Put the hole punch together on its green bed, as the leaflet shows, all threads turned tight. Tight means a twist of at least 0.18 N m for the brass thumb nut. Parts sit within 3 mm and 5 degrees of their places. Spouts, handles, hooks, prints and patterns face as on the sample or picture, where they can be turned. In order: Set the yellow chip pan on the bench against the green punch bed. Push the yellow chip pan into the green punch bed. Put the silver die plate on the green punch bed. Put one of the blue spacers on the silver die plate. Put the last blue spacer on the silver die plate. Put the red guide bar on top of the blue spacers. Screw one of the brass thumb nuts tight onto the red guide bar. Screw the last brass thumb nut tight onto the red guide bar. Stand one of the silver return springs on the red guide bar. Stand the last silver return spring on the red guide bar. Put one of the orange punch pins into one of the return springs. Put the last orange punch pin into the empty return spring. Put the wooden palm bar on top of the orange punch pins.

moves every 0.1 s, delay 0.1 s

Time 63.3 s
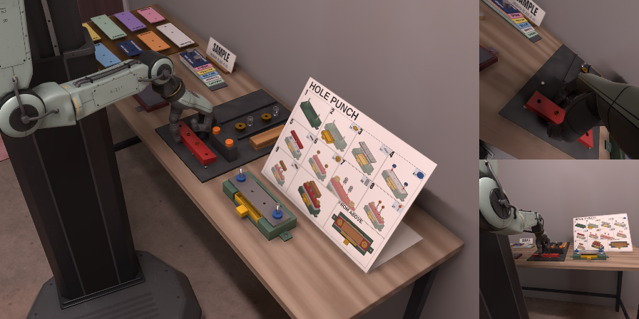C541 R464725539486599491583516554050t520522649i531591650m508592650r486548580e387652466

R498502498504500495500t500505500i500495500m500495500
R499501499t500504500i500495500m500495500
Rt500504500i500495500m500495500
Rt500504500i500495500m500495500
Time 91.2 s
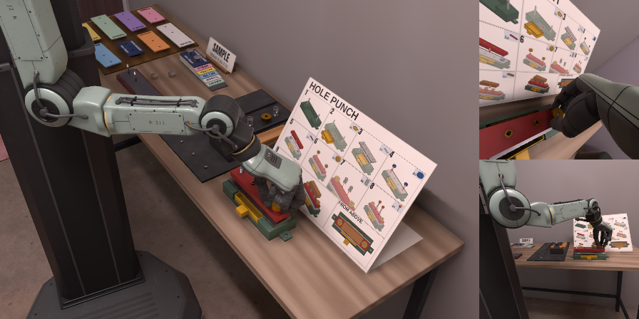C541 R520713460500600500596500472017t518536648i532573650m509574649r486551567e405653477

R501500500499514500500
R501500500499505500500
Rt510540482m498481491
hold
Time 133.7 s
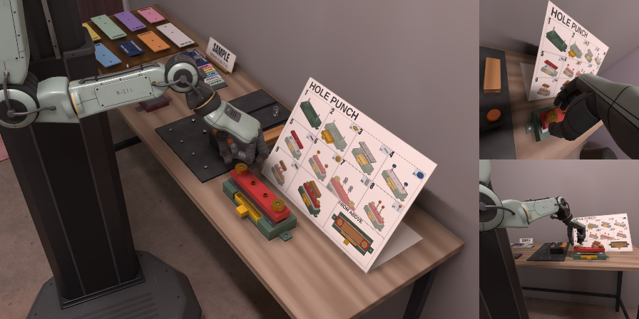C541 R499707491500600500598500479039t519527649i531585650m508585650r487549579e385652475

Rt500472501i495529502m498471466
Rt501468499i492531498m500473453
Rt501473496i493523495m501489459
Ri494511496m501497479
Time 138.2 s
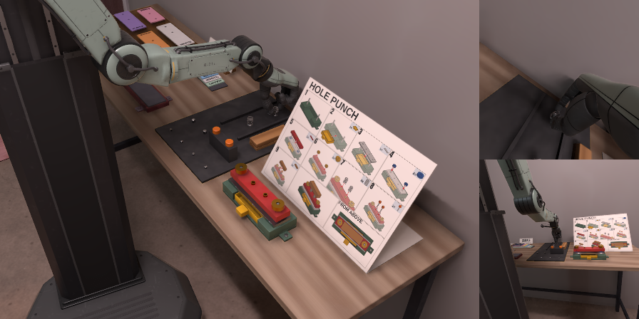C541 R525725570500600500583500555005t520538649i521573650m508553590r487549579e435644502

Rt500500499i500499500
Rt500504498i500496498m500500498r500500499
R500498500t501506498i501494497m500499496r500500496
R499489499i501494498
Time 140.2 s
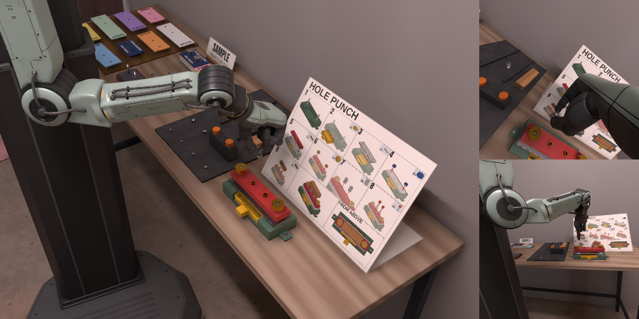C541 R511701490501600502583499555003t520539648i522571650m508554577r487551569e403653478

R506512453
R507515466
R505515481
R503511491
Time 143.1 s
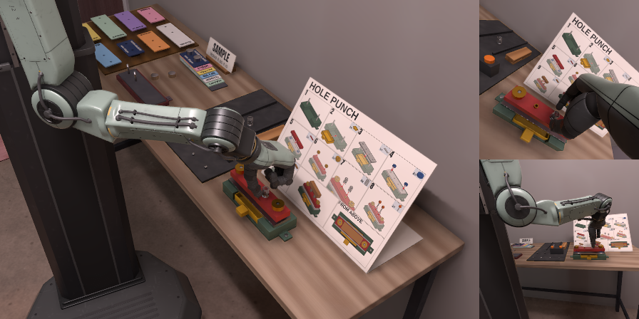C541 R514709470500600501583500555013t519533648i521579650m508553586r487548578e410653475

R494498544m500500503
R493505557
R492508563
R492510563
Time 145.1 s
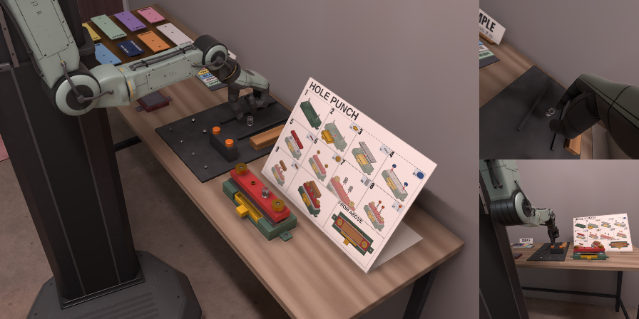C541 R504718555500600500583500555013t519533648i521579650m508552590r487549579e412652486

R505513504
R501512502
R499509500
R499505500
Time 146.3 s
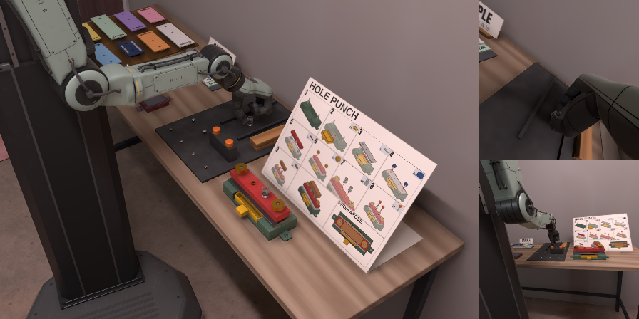C541 R506725558500600500583500555008t520536648i521575650m508552590r487549579e415652488

Ri501495500
Rt500501500
Rt500503499i500496498m500500499
R500498500t501506498i501494497m500499496r500500496
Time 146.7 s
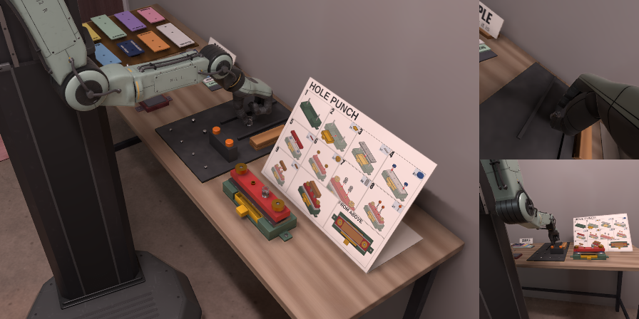C541 R506725558500600500583500555004t520538649i522571651m508552590r487549579e415652488

R500488499i501494498
R500476495t501507499m500500496
R500466484m500500496r500500497
R500462471m500500496r500500497
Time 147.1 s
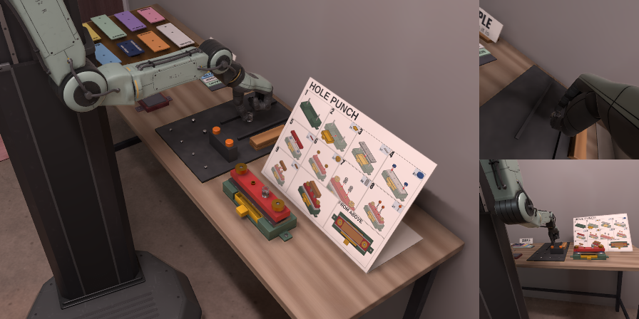C541 R507720557500600500583500555003t520539648i522570650m508552586r487549576e414652487

R500470456i501493498m500500496r500500497
R500482444m500500496r500501497
R500492437
R500498435m500501497r500501498
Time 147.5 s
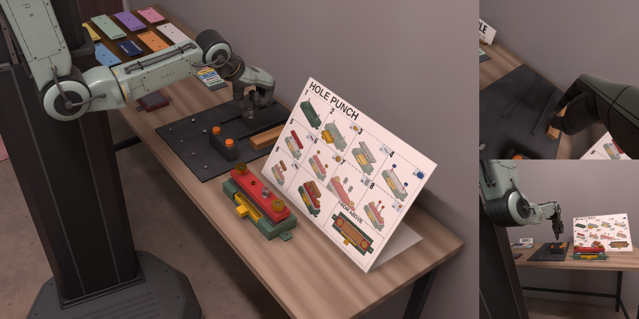C541 R507706539500600501583500555003t520539649i522570650m508552581r487549572e406653481

R500501436
R500502438r500501498
R500501438
R500501439
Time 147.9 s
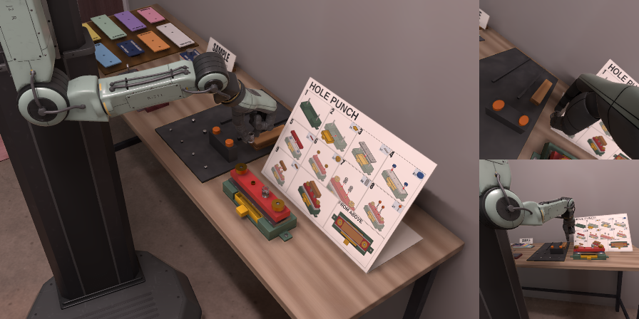C541 R507706511500600501583499555003t520539649i522570650m508553578r487550570e399653478

R501501444
R501501451
R501504465
R500508479
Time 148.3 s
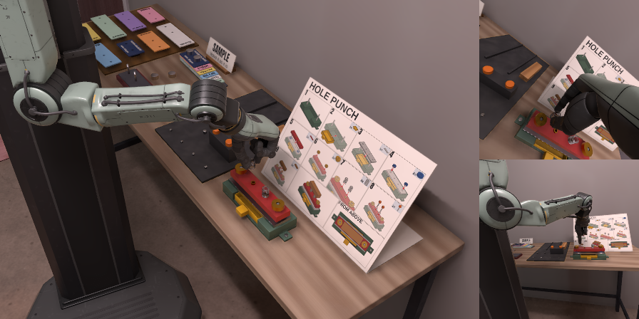C541 R507706486500600501583499555003t520539649i522570650m508553578r487551569e399653478

R500506490
R500502497
hold
hold
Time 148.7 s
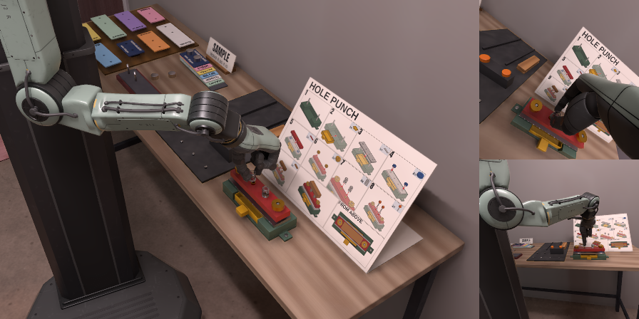C541 R507708480500600500583500555003t520539649i522570650m508553578r487551569e401653478

R501504501499500500500
R502507501
R502506501
R501504500
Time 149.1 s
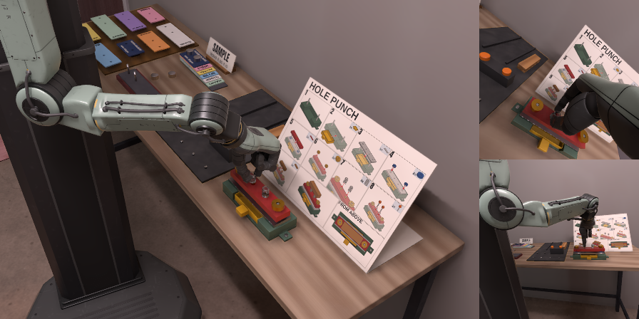C541 R507710481500600499583501555003t520539649i522570650m508553578r487551569e401653478

R500504500
R500504500
hold
hold
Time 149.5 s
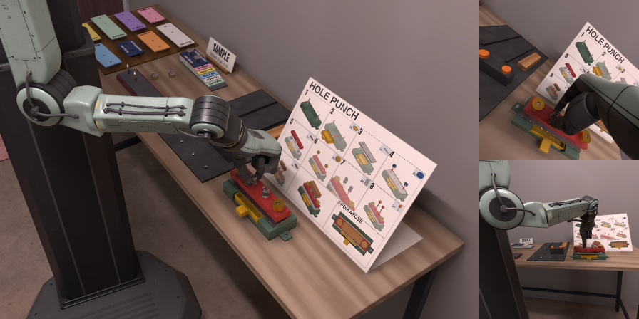C541 R507711481500600499583501555003t520539649i522570650m508553578r487551569e401653478

Rt500505499i500496499
Rt500502500i500499500
Rt500499500i500501500
hold
Rt500499500i500501500
Rt500499500i500501500
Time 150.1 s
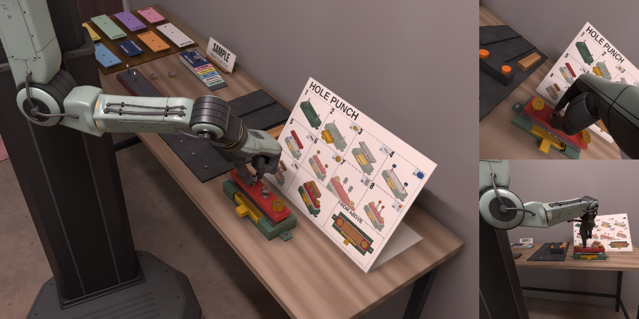C541 R507712481500600499583501555005t519538649i522571650m508553578r487551569e401653478

Rt501497500i500503500
Rt500494500i499507500m500500502r500499503
Rt500494500i499509500m500499506r500499506
Rm500500505r500499507
Ri499503500m500500503r500499506
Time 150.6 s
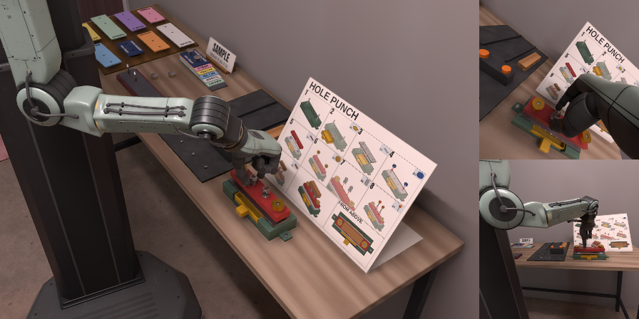C541 R507712481500600499583501555013t519533649i521578650m508553580r487550572e401653478

Rm500500503r500499505
hold
hold
R500498500m499500503r500500501
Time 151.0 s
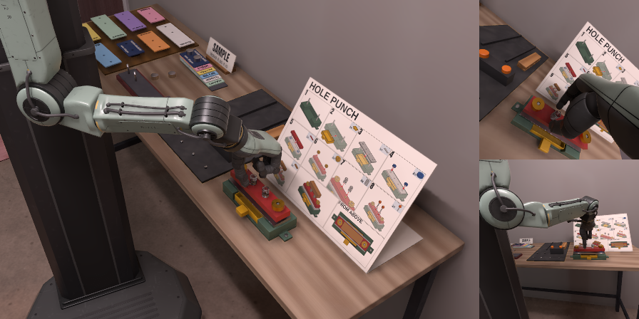C541 R507712481500600499583501555016t519531649i520581650m508552585r487548579e401653478

R499488500
R497480504m500500503
R489485521
R481495539m500501502
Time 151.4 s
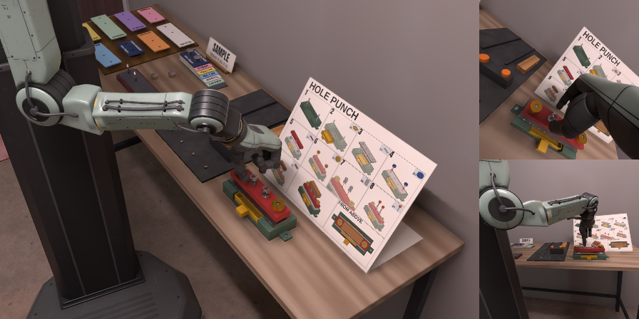C541 R507707481500600499583500555016t519531649i520581650m508552588r487548580e400653478

R477501549
R475504552
R476505549
R479505543
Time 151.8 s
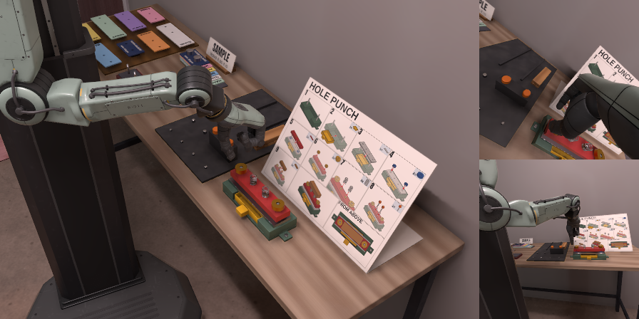C541 R497706501500600499583501555017t519531649i520581650m508553590r487548580e389653478

R485504533502499500500
R490502523
R494501512501500500500
hold
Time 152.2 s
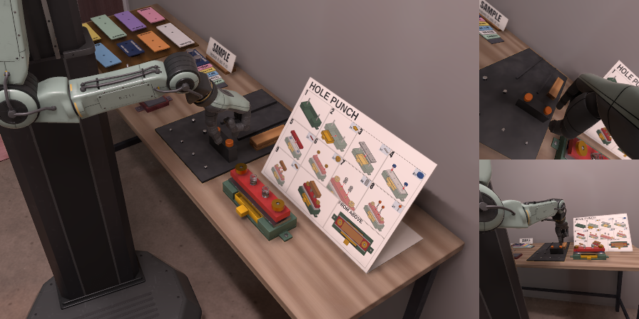C541 R490708517500600499583501556017t519531649i520581650m508553590r487548580e385652474

hold
R504507504
R507513508
R506514507
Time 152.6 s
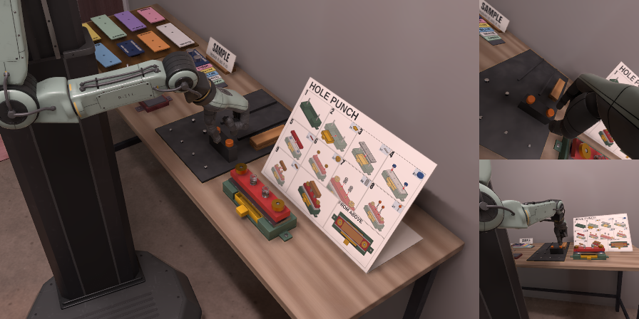C541 R490709518500600500583500556017t519531649i520581650m508553590r487548580e385652474

R505514505
R502512503
R500509500
hold
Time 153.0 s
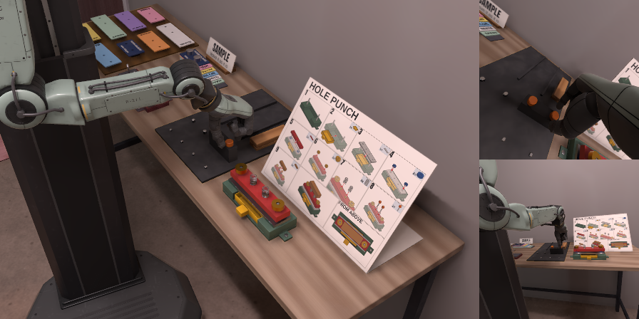C541 R492715521500600500583500556017t519531649i520581650m508553590r487548580e388652474

R500501500
hold
hold
Rt500503500i500497500
Rt500507500i501494500
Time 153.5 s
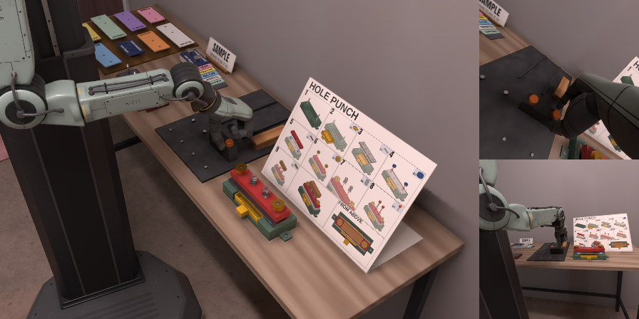C541 R492716521500600500583500556017t519531649i520581650m508553590r487548580e388652474

Ri501494500
Rt500506500i501493500
Rt500506500i500494500
Rt500502499i500498499
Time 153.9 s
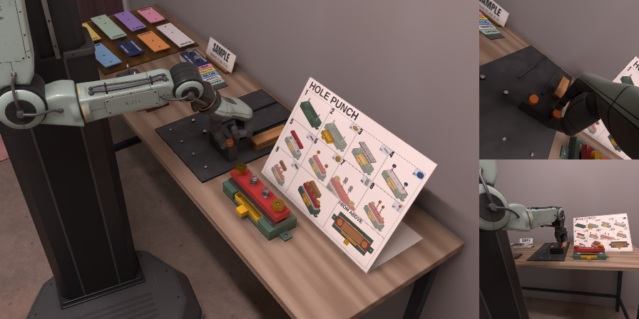C541 R492716521500600500583500556007t519537649i521575651m508553590r487548580e388652474

Rt501509497i501492497m500500498r500500499
Rt501515495i502486495m500499496r500500496
R500498500t502519494i503482494
R500488500m500500496r500500496
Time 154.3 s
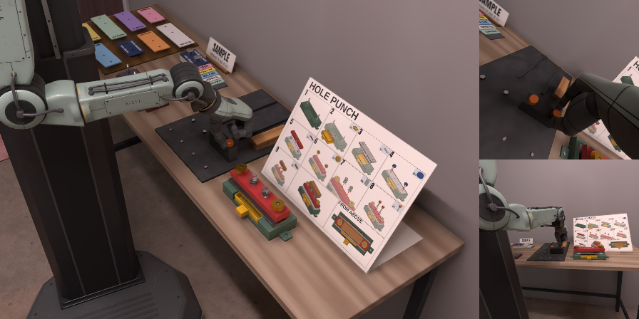C541 R492716521500600500583500556005t519539649i521573650m508553587r487549577e388652474

R500478500m500500496r500500497
R501471498m500500496r500500497
R503468493m500500496r500500497
R510475477m500500496r500501497
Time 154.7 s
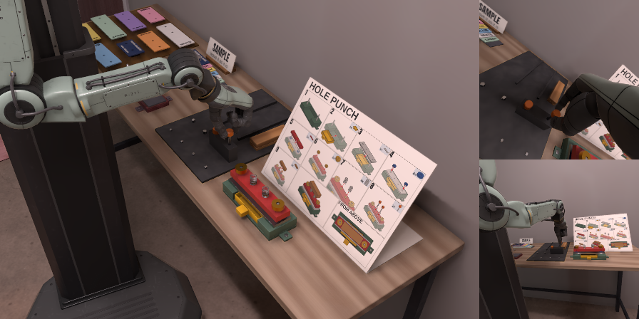C541 R493706520500600500583500556004t520539648i521573650m508553583r487549573e388652474

R518484460
R522489451m500500497r500501497
R523491448m500500497r500501497
R523491447
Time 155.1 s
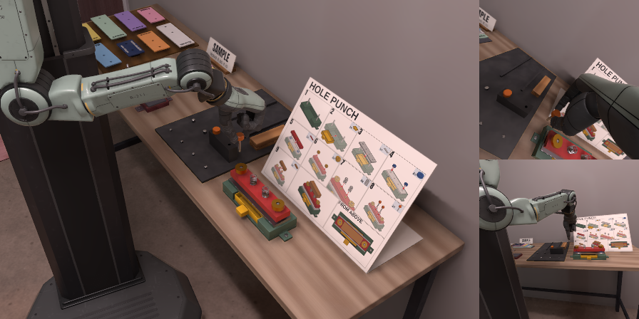C541 R500699502500600501583500556004t519539648i521573650m508553578r487550570e392653478

R525490444m500501498r500501498
R524491446
R521492453
R515496465
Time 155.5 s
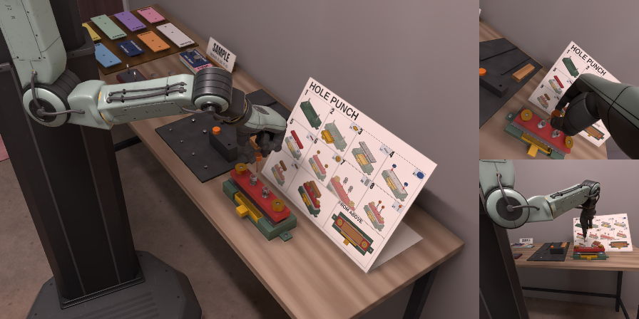C541 R511695478500600501583500556005t519539648i521573650m508554576r487551567e404653477

R509502478
R504504490
hold
R500500500
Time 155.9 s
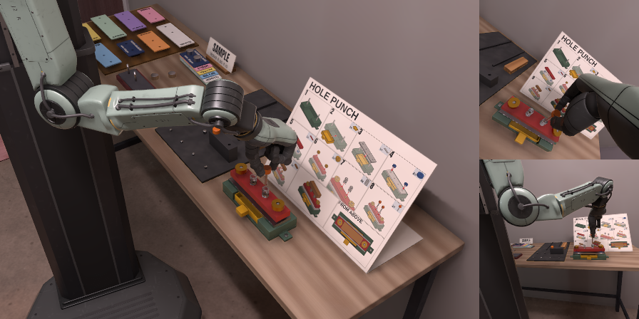C541 R514695470500600500583500556005t519539648i521573650m508554576r487551567e411652475

hold
hold
R500503500
R500508500
R499511500
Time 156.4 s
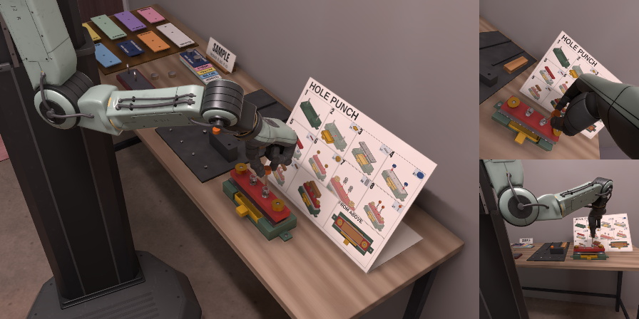C541 R514696470500600500583500556005t520539648i521573650m508554576r487551567e411652475

R500512500
R500511500501500500500
R500509500
R500507499500500500500
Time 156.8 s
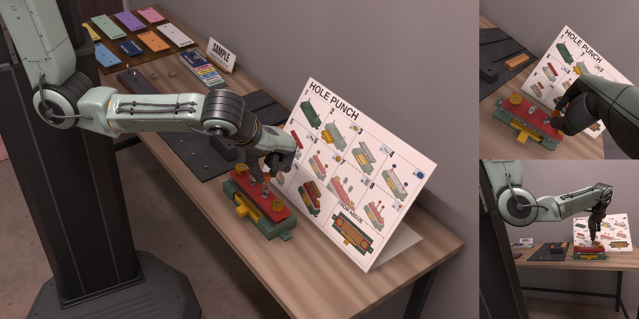C541 R514701470500600501583500556005t520539648i521573650m508554576r487551567e411653475

R500505500
R500503500
hold
hold
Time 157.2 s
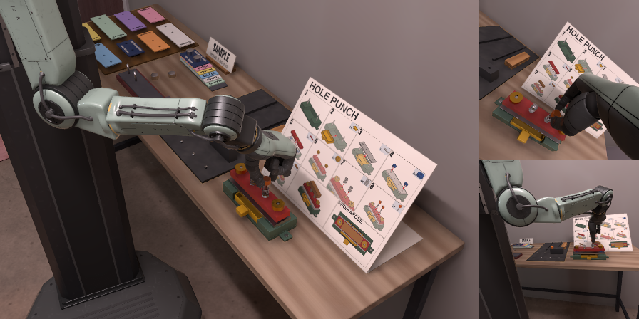C541 R514703470499600501583500556005t520539648i521573650m508554576r487551567e411653475

R500501500
R500505500
R499510500501500499500
R499510500
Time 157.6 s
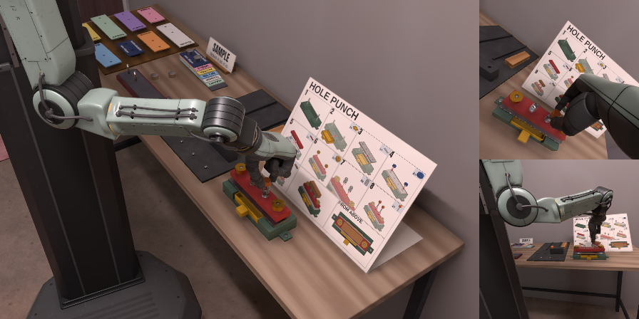C541 R514705470500600501583500556005t520539648i521573650m508554576r487551567e410653475

R500507500
hold
hold
hold
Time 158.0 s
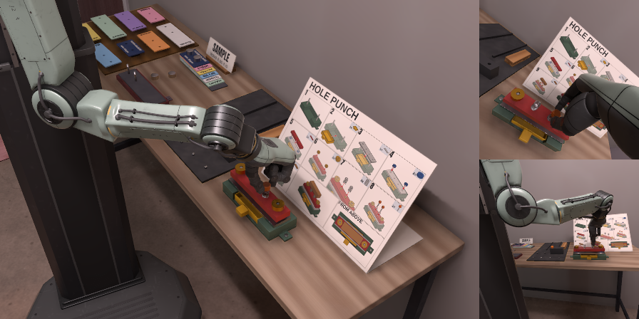C541 R514708470500600502583499556005t520539648i521573650m508554576r487551567e410653475

Rt501513496i502486496r500501500
Rt501504499i501495499r500501500
Rt500499500i500501500r500499500
Rr500499500
Ri500501500
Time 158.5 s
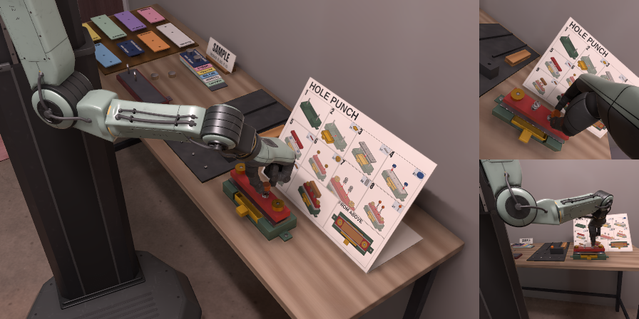C541 R514708470500600501583499556007t520538649i521574650m508554576r487551567e410653475

Rt500499500i500501500
Rt500497500i499503500
Rt500493500i499506500m500499503r500499504
Rt500494500m500497505r500499506
Rt500497500m500499508r500498509
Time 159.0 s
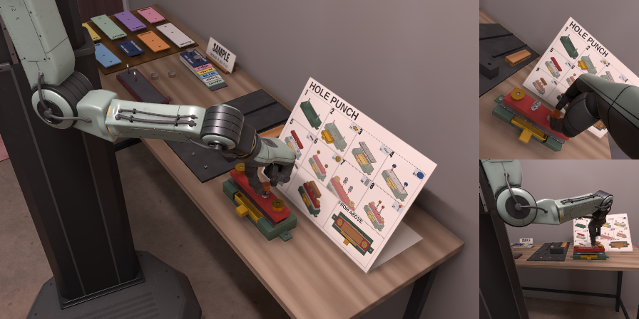C541 R514708470500600501583499556012t519534649i520578650m508554577r487550568e410653475

Rm500500505r500499507
Rm500500503r500499506
R500499500m500500503
R499490502r500500502
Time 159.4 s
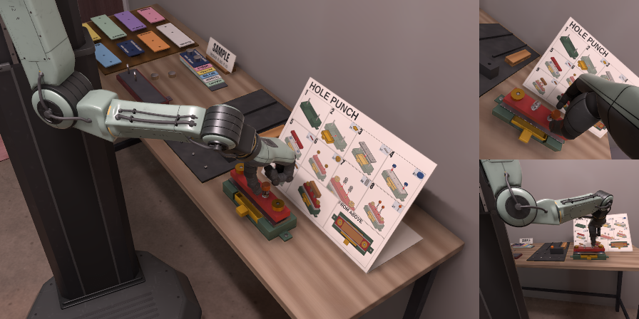C541 R514708470500600501583499556016t519531649i520582650m508552584r487548577e410653475

R496481507m500500503
R487487523m500500503
R478499540
R472504551m500501502
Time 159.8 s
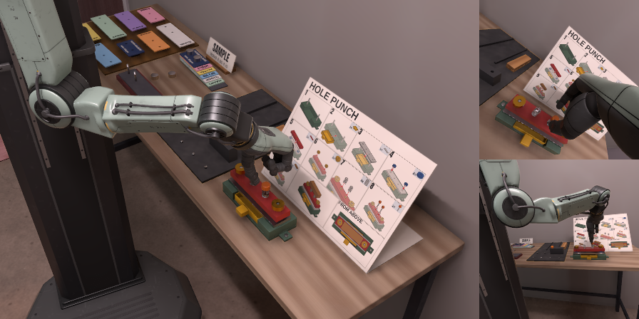C541 R512702475500600501583499556016t519531649i520582650m508551587r487548579e406653476

R470505554500500500500m500501502
R471505552
R473505549500500500500
R475505546
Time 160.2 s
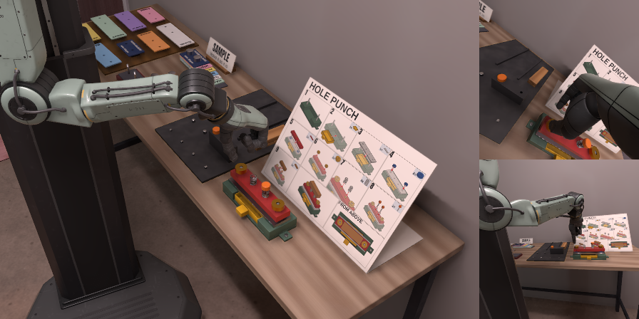C541 R499704498500600500583500556016t519531649i520582650m508552589r487548579e391653478

R476505545
R477505543
R478504541501500501500
R480503537
